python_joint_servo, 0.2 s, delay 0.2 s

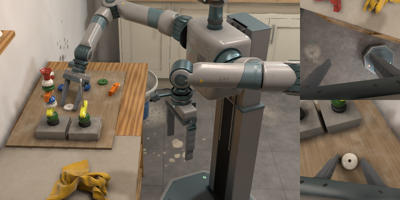R joints 100 60 -121 110 76 -37 20, 651 -300 893, 43 31 -85, 60 -80 0, 72. L joints -10 115 21 114 117 -88 30, 444 478 1148, 0 0 -100, 0 -100 0, 128. Torso joints 703. Base. Camera 968 1493 2018, -32 -79 -52, -92 38 0
right.servo_j([1.744, 1.044, -2.105, 1.916, 1.323, -0.640, 0.345])
right.gripper.move(0.072)
left.servo_j([-0.176, 2.014, 0.362, 1.985, 2.034, -1.538, 0.528])
left.gripper.move(0.128)
torso.move(0.703)
base.move(0.000, 0.000, 0.000)

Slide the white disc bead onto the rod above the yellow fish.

right.servo_j([1.734, 1.038, -2.103, 1.908, 1.314, -0.633, 0.351])
